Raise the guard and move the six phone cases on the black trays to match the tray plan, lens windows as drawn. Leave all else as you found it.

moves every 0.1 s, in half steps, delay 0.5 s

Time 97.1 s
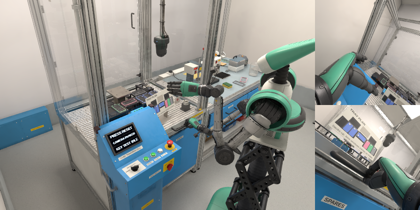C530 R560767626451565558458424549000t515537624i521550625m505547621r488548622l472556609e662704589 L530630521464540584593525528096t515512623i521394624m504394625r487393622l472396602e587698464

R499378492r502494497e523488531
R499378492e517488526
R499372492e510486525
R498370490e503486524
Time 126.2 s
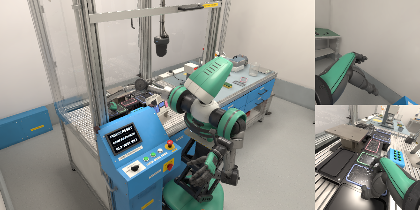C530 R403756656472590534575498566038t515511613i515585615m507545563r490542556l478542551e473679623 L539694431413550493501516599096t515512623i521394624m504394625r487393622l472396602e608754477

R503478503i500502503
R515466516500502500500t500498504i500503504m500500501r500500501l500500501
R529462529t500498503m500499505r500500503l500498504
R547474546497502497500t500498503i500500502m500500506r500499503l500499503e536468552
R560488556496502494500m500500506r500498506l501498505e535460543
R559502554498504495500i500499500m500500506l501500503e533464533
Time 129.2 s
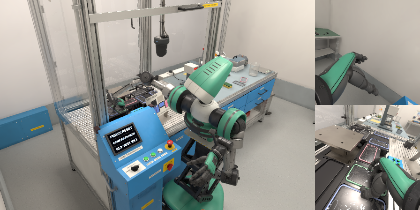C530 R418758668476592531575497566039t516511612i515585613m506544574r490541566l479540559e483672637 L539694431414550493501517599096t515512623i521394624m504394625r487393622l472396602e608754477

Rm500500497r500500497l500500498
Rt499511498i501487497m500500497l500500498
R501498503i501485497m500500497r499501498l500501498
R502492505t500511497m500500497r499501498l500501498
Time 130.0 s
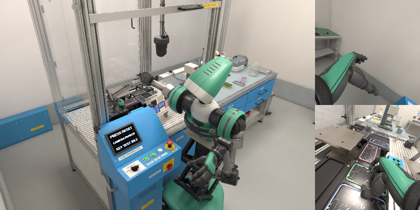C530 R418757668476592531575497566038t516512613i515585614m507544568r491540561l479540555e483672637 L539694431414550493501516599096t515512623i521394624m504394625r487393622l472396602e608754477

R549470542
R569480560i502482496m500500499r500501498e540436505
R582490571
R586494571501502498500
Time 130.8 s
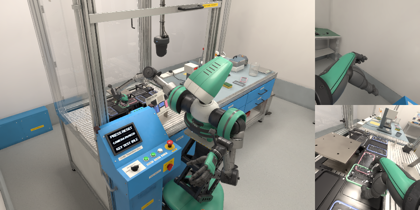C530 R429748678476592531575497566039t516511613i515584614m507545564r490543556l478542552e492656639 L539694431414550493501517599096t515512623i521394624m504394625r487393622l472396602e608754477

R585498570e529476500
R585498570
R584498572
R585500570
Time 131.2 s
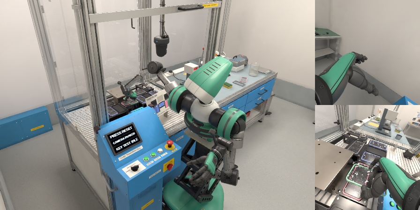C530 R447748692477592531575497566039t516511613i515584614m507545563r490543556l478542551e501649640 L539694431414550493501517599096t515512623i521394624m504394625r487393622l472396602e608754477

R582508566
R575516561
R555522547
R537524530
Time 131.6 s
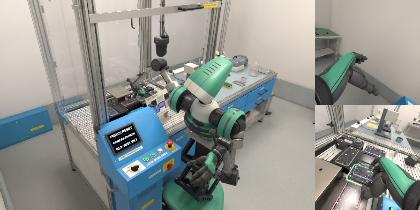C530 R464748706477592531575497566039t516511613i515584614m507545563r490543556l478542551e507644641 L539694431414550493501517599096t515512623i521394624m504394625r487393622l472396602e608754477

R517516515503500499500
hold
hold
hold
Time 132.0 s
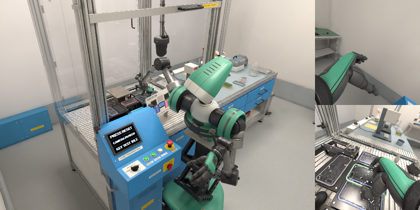C530 R481751721477592530576498565039t516511613i515584614m507545563r490543556l478542551e510645644 L539694431413550493501517599096t515512623i521394624m504394625r487393622l472396602e608754477

R500500500
hold
hold
hold
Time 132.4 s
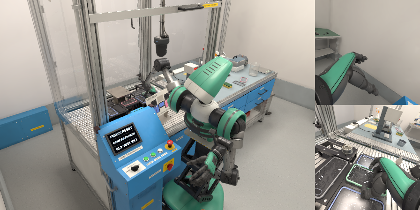C530 R483753722477592531575497566039t516511613i515584614m507545563r490543556l478542551e510647645 L539694431414550493501517599096t515512623i521394624m504394625r487393622l472396602e608754477

R498510499
R498520499500498500500
R497524501
R499520502
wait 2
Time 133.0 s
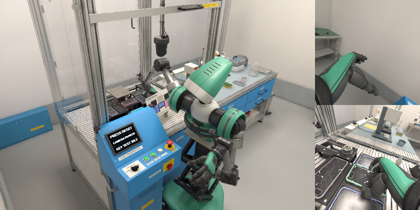C530 R483754722477592531575496566039t516511613i515584614m507545563r490543556l478542551e509647645 L539694431414550493501517599096t515512623i521394624m504394625r487393622l472396602e608754477

hold
R500504500
hold
hold
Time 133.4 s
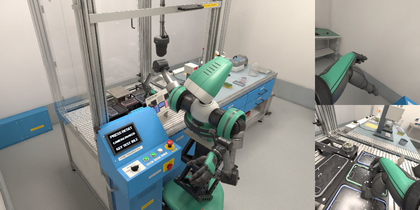C530 R483757722476592531575497566039t516511613i515585614m507545563r490543556l478542551e507649646 L539694431414550493501516599096t515512623i521394624m504394625r487393622l472396602e608754477

hold
R500502500t500508499i500491499
R500498500t500500501i500499500
R500488500t500499502i500501502
R497478497i500502503
R489470486t500497504i500504505m500500501r500500501l500500501
R473466472501500503500i500502504m500499505r500498504l501498503
R451476453502500505500t499498502i500500502m500500506r500499503l500499503
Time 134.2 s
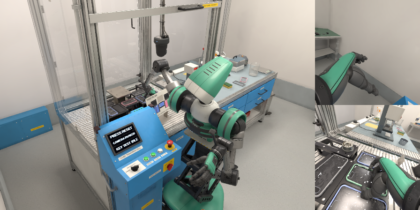C530 R483757723476592531575497566039t516511613i515585614m507545563r490543556l478542551e508649646 L539694431414550493501517599096t515512623i521394624m504394625r487393622l472396602e608754477

R437490440503502508500t499499501i500498501m500500506r500498506l501498505
R441506446504502506500m500500506
R457514460i500499500r500500504l501499504
R479514479r500500502l500500502
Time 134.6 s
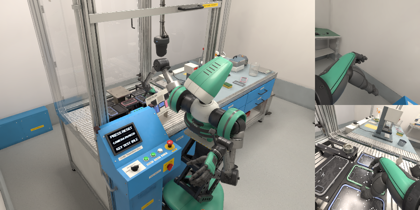C530 R480752720476592532575497566043t516508617i515588619m507544565r490542557l478541553e509646644 L539694431414550493501517599096t515512623i521394624m504394625r487393622l472396602e608754477

Rm500500501r500500502l500500502
R500500500
R500498500r500500501
hold
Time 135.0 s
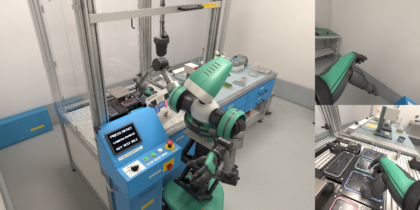C530 R469752709473590534576498565043t515507618i515586620m507544573r490541564l479539558e506645641 L539694431414550493501517599096t515512623i521394624m504394625r487393622l472396602e608754477

hold
hold
R499510502500498500500
R499518502502496501500
R497522501e473510487
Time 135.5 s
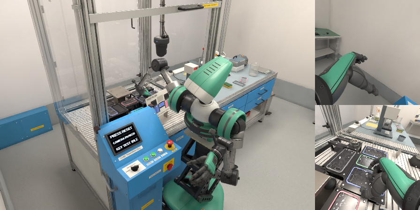C530 R468752709473590534576498565043t515507618i515586619m507544574r490540565l479539560e505646641 L539694431414550493501517599096t515512623i521394624m504394625r487393622l472396602e608754477

R498516499e462506473
R498508499e471504478
hold
hold
R500502500
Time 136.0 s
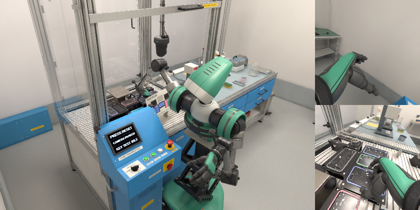C530 R468755709472590534575498567043t515507618i515586619m507544574r490540565l479539560e503647641 L539694431414550493501517599096t515512623i521394624m504394625r487393622l472396602e608754477

Rt500502497i500497496
R498508499t500505493i500495493e480504486
R498514499t500505492i500495492e464510473
R498508499t500504499i500497501e471506476
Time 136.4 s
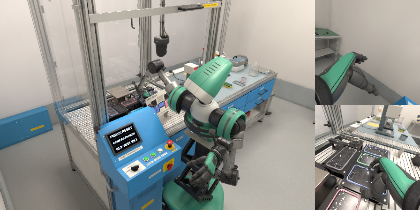C530 R468756709472590534575498566043t515507618i515586619m507544574r490540566l479539560e499648638 L539694431414550493501516599096t515512623i521394624m504394625r487393622l472396602e608754477

R499500497t500507504i501490503m500500498r500500498l500500498
Rt500512504i501485502m500500497r500500497l501500497
Rt500513501i501483499m500500497
Rt500514497i501482496m500500497r500500497l501501497
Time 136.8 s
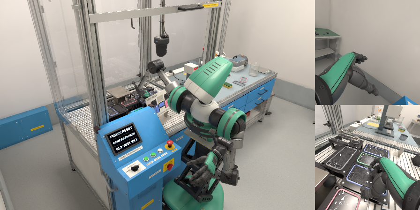C530 R468757709472590534575498566039t515511614i515585614m507544574r490540566l479539560e496648635 L539694431414550493501517599096t515512623i521394624m504394625r487393622l472396602e608754477

Rm500500497r500500497
Rm500500497l500500498
R497502501m500500497r499500497l500500498
R498496504
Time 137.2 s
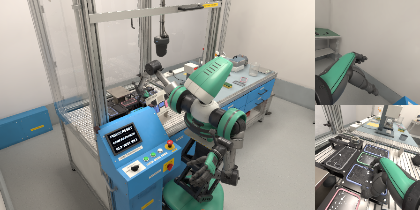C530 R468756709472590534575498566037t516512616i515584617m507544571r490540563l479539557e494648634 L539694431413550493501516599096t515512623i521394624m504394625r487393622l472396602e608754477

R498484504i502483496m500500497r500501497l500501498
R497472501
R490462489m500500497l500501498
R474462475
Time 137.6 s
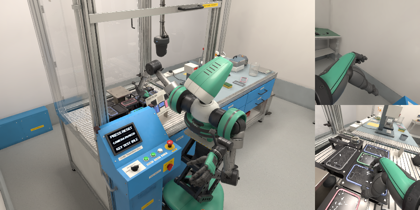C530 R468757709472590535575498566037t516512615i515584616m507544568r491540560l479540555e494648634 L539694431413550493501516599096t515512623i521394624m504394625r487393622l472396602e608754477

R449470457m500501498r499501499l500501499
R428482441
R417492431
R414498428
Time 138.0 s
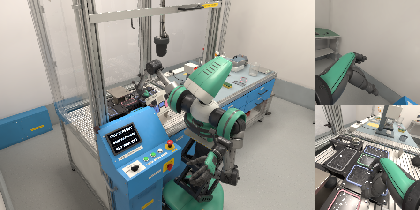C530 R468753709472590534575498566037t515512615i515584616m507544565r490541557l479541552e497645633 L539694431414550493501517599096t515512623i521394624m504394625r487393622l472396602e608754477

R413498427499500502500
R413498427
R413498427e466530489
R414502428498500499500e462536487
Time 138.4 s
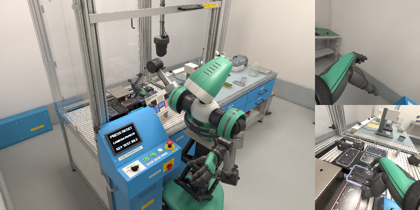C530 R454748698472590534575498566038t515511615i515584616m507545562r490542556l478542551e496644630 L539694431414550493501517599096t515512623i521394624m504394625r487393622l472396602e608754477

R415508430e460542486
R422516435
R442526449
R462528467
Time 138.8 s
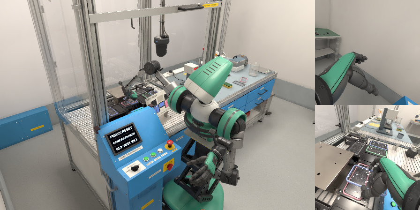C530 R438747685472590534575498566038t515511615i515584616m507545562r490542556l478542551e490649628 L539694431414550493501517599096t515512623i521394624m504394625r487393622l472396602e608754477

R481518485
hold
hold
hold
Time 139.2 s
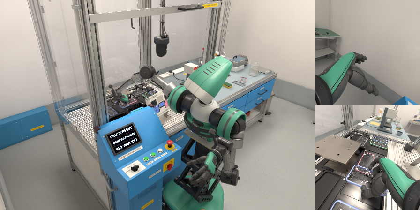C530 R422750671473590534575498566038t515511615i515584616m507545562r490542556l478542551e482658625 L539694431414550493501517599096t515512623i521394624m504394625r487393622l472396602e608754478

hold
hold
hold
R501508503
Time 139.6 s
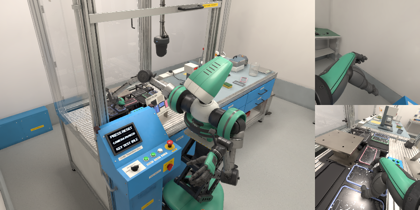C530 R418753668473590534575498566038t515511615i515584616m507545562r490542556l478542551e480661625 L539694431414550493501517599096t515512623i521394624m504394625r487393622l472396602e608754478

R502518505
R502522505
R501520503t502515497r500501499
R500512500
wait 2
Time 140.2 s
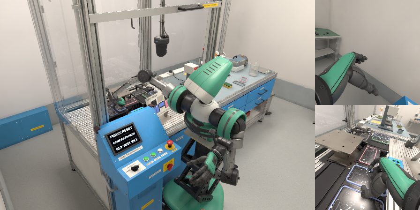C530 R418755669472590534575498566038t515511615i515584616m507545562r490542556l478542551e480662625 L539694431414550493501517599096t515512623i521394624m504394625r487393622l472396602e608754478

hold
hold
hold
hold
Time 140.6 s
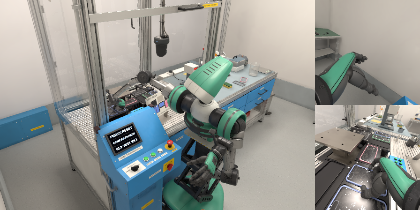C530 R419757669472590534575498566038t516511615i516584616m507545562r490543556l478542551e479664626 L539694431413550493501516599096t515512623i521394624m504394625r487393622l472396602e608754478

R500502500t500508499i500492499
R500498500t501500500i500499500
R500490500t500499502i500501502
R502480501t500499503i500502503
R510472507500492500500t499498503i500502503m500500501r500500501l500500501
R517472515500484500500t499498502m500499505r500499504l501498503
R525478522500472500500t499498501m500499508r500497505l501498505
R528484526500466500500m500498508r500498506l500499503e532446497
R527490523500462500500i500501500m500500506r500499503l500500502
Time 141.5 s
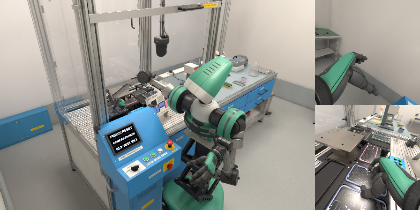C530 R418756669472590534575498566039t516510616i515584617m507545562r490543556l478542551e480662626 L539694431414550493501517599096t515512623i521394624m504394625r487393622l472396602e608754478

R523492522502462501500m500500504r500500502l500500502
R519496520502460501500r500500502
R518498519500460500500r500500502l500500502
R516498518500460500500r500500502
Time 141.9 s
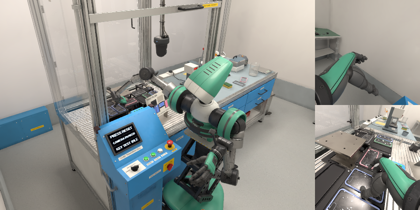C530 R422751672468590529565499576042t515508619i515586619m507544569r490540560l479540555e486653626 L539694431414550493501517599096t515512623i521394624m504394625r487393622l472396602e608754478

R516498518500460500500r500500502l500500502e532482517
R517498521500460500500l501500501e543488540
R519500522500462500500e552494555
R516498523500462500500l501499501e557500559
